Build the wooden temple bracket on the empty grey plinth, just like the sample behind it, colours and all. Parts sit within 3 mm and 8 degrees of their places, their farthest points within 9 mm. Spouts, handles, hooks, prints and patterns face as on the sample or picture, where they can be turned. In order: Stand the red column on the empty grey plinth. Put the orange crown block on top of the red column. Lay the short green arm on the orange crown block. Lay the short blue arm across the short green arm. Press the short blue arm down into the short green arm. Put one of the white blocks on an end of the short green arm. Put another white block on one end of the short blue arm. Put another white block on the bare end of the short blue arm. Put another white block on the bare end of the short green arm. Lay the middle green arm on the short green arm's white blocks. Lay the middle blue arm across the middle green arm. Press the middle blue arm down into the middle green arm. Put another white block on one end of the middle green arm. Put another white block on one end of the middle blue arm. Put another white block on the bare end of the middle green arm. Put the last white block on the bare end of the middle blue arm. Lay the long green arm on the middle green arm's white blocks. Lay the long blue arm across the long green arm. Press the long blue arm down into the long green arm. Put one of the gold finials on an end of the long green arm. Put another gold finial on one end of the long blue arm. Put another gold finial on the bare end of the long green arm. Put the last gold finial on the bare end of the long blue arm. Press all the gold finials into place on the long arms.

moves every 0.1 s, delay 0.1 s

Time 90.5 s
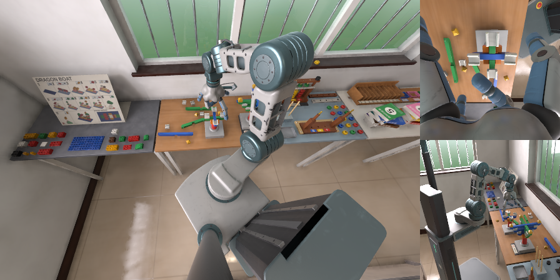C561 R501642379500600500433500425083t500374636i595500656m500476615r401500655e535545324 E464561

Ri504500499
Ri504500499m500500495r498500499
Ri503500499m500500495
Ri502500499m500500495
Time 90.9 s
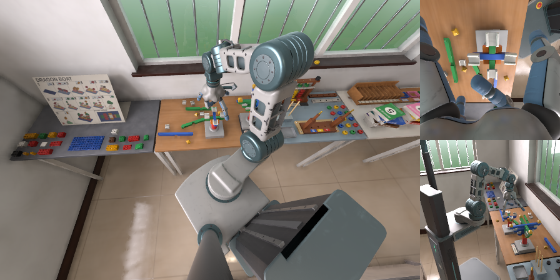C561 R501642379500600500433500425083t500374636i600500654m500476610r399500654e535545324 E464561

Rm500500495
Rm500500495
Rm500500495
Rm500500495
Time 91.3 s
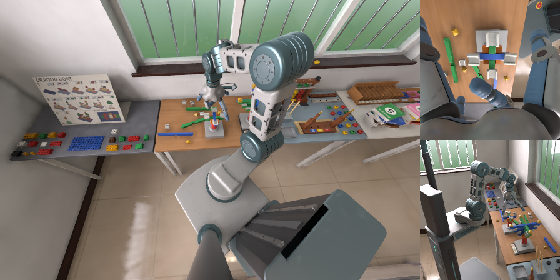C561 R501642379500600500433500425083t500374636i601500654m500476604r399500654e535545324 E464561

Rm500501495
Rm500501496
R499496500500501500500
R496488501500503500500
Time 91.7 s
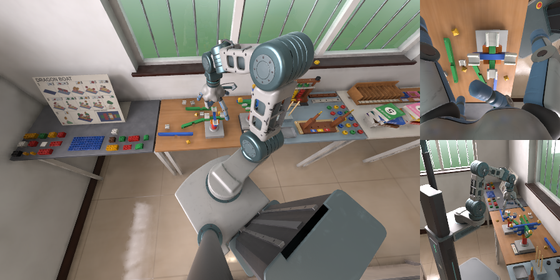C561 R501642379500600500433500426084t500374636i601500654m500476599r399500654e535545323 E464561

R493484502500507500500
R489487503500513500500
R486492505500518500500
R486496506500519500500
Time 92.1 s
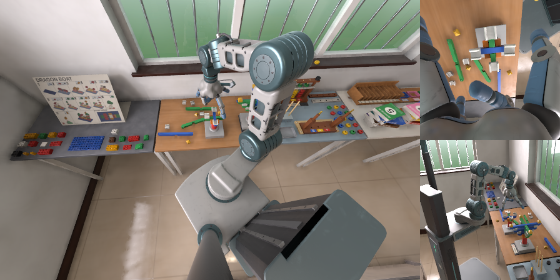C561 R497636380500600500421500439084t500374636i601500654m500477598r399500654e534544324 E464561

R486500505500519500500
R487502504500519500500
R487503504500519500500
R488504505500520500500
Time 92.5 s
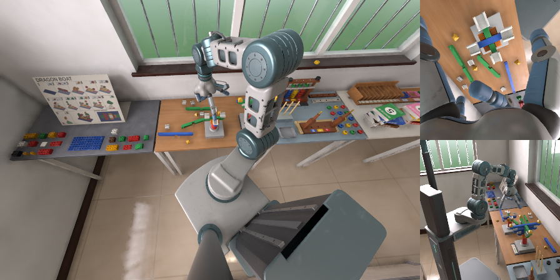C561 R491637382500600500407500463084t500374636i601500654m500477598r399500654e530545327 E464561

R489506504500520500500
R490506504500519501500
R490506503500519501500
R491507503500519500500
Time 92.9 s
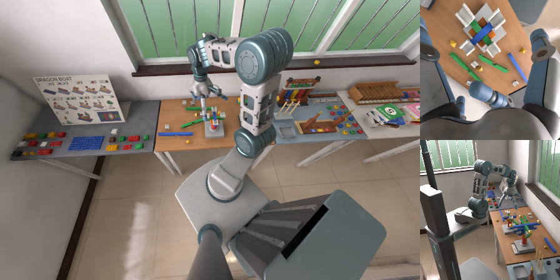C561 R487639384500600500400500492084t500374636i601500654m500477598r399500654e527545330 E464561

R491508503500519500500
R491508503500519500500
R491508503500519500500
R492508503500520500500
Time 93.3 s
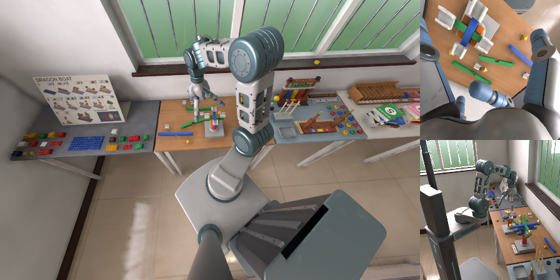C561 R483643385500600500402500520084t500374636i601500654m500477598r399500654e523546334 E464561

R493509503500520500500
R493509503500519500500
R492509503500519501500
R492510503500519501500
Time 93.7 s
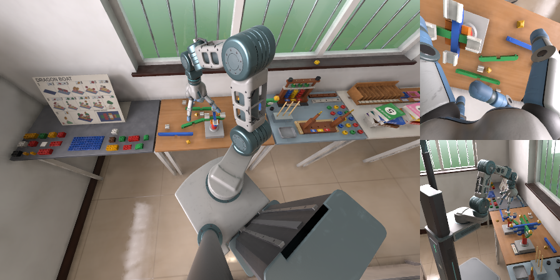C561 R480647386500600500412500548084t500374636i601500654m500477598r399500654e520547337 E464561

R493510502500519500500e495505506
R494510502500519500500
R495511502501519500500
R494512503501519500500
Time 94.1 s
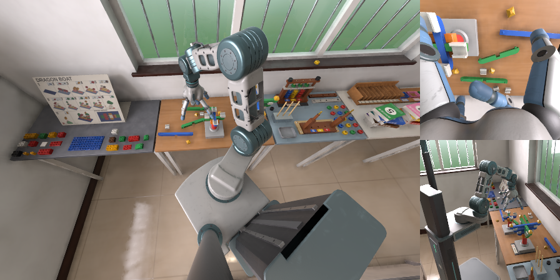C561 R477651387500600500429500570084t500374636i601500654m500477598r399500654e517549340 E464561

R493513503500519500500
R493513502500519500500
R494515502500518500500
R494518502500516500500
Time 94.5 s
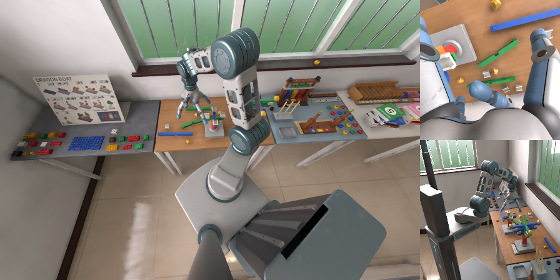C561 R474657388501600500451500587084t500374636i601500654m500477598r399500654e513551343 E464561

R492525503500512501500
R491535503
R491543503
R493544503
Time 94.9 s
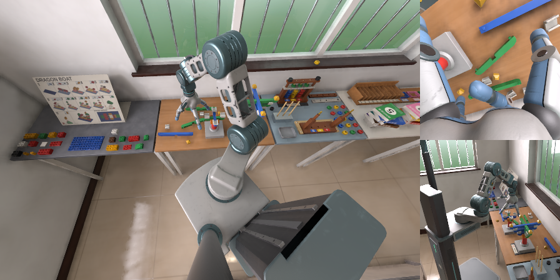C561 R471671390500600500461500592084t500374636i601500654m500477598r399500654e505557350 E464561

R496538502
R499529500e492517510
R500520500
R500512500
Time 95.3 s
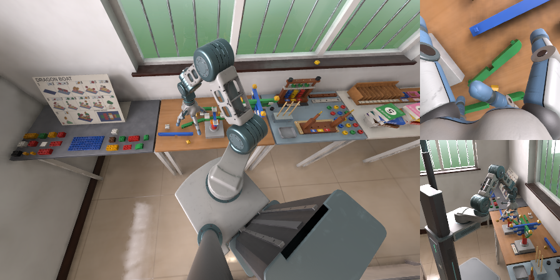C561 R470684390500600500461500592084t500374636i601500654m500477598r399500654e500564355 E464561

R500507500
hold
hold
hold
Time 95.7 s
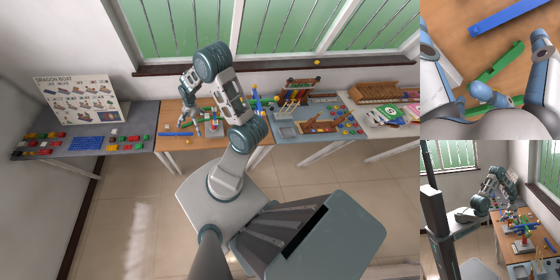C561 R470686390500600500461500592084t500374636i601500654m500477598r399500654e500565356 E464561

hold
R500504500
R500508500
R499510501
R500509501500501500500
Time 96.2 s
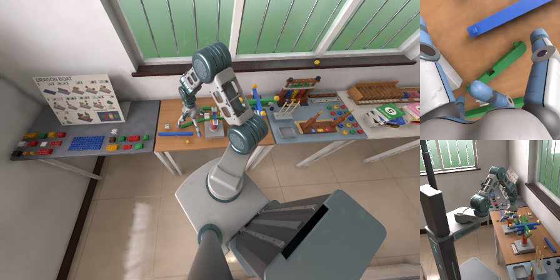C561 R470689390500600500461500592084t500374636i601500654m500477598r399500654e499566357 E464561

R500508500
R500506500
hold
hold
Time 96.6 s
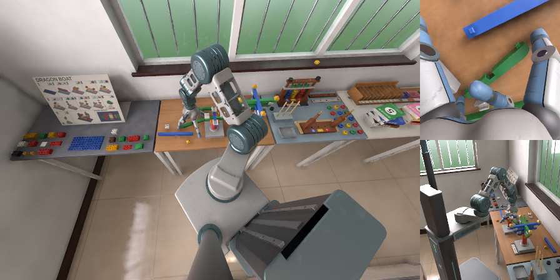C561 R470691390500600500462500592084t500374636i601500654m500477598r399500654e498568358 E464561

hold
Ri498500501r502500501
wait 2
Ri499500500r501500500
hold
Ri499500500r501500500
Ri498500501r502500501
Ri498500501r502500501
Ri498500501r502500501
hold
Ri499500500r501500500
hold
Ri497500501r502500501
Ri498500500r502500500
hold
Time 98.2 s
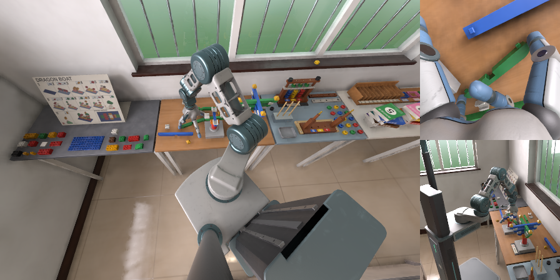C561 R470691390500600500462500592084t500374636i595500655m500477598r405500655e498568358 E464561

Ri498500500r501500500
Ri497500501r502500501
Ri495500502r504500501
Ri493500503r505500502
Ri494500502
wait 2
R500491500
R499481500
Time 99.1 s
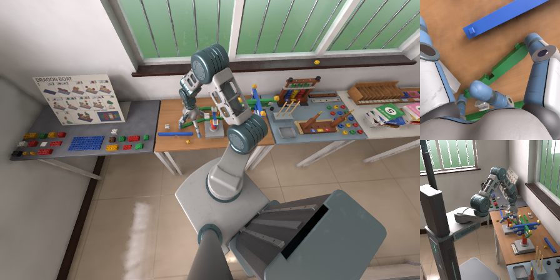C561 R470690390500600500462500592084t500374636i592500656m500477598r405500655e498567358 E464561

R495479502
R490482504
R485485506500499499500
R483485506500497497500
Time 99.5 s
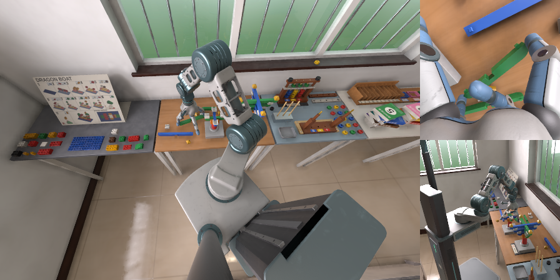C561 R466682392500600500461500592084t500374636i592500656m500477598r405500655e498563355 E464561

R487489505499492494500
R491494504499488492500
R494496502499486491500
R494496502499485490500
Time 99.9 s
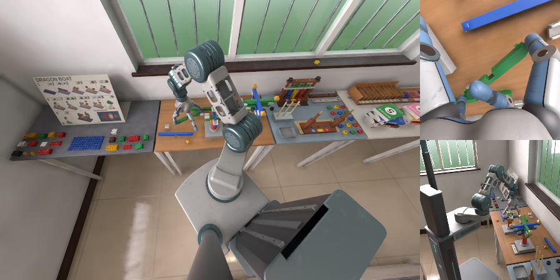C561 R462679393511599499448506585084t500374636i592500656m500477598r405500655e492564356 E464561

R495497502499484489500
R495498501499484489500
R495497501499484489500
R495497501499484489500
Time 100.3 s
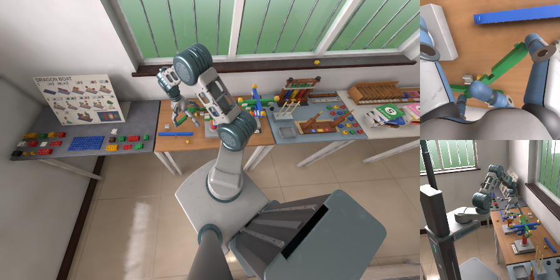C561 R461677394526597502431517570084t500374636i592500656m500477598r405500655e482567355 E464561

R495497501499485489500
R496497501499485489500
R496497501499484489500
R496498501499484489500
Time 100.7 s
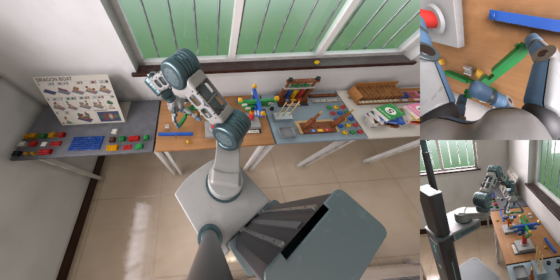C561 R459676395539592507420530552084t500374636i592500656m500477598r405500655e472570354 E464561

R496498501499484488500
R496497501500484489500
R496497501500484489500
R497498501499484489500
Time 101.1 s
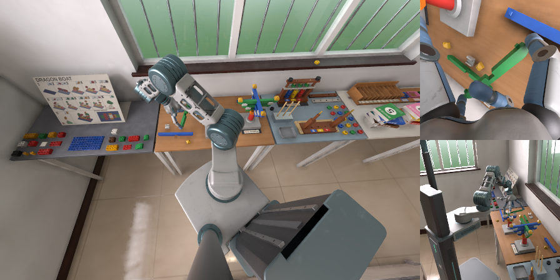C561 R458674396550585516416544532084t500374636i592500656m500477598r405500655e462573351 E464561

R497499501499484488500
R496498501499483489500
R497498501499484489500
R497499502499484489500
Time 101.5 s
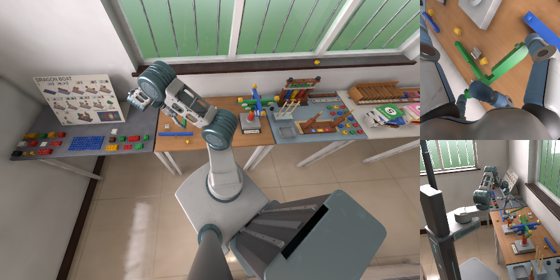C561 R457673397558577528419558511084t500374636i592500656m500477598r405500655e454576347 E464561

R497502502499484489500
R498503502500484489500
R499504501500484489500
R499505500499484489500e491512489
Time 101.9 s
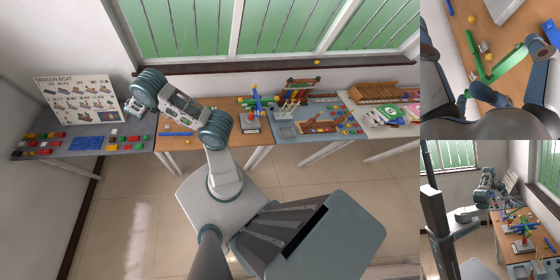C561 R456674398562567541429570492084t500374636i592500656m500477598r405500655e447580343 E464561

R500506500499484489500e492511489
R501506500499484489500
R500506499499484489500
R500505499499484489500
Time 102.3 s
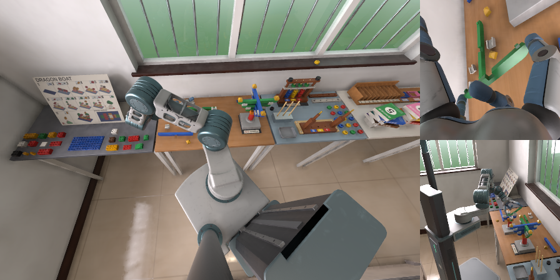C561 R456677398560558554445580475084t500374636i592500656m500477598r405500655e443584339 E464561

R501505499499484490500
R500507499499485490500
R500509499499487491500
R500511500499489492500
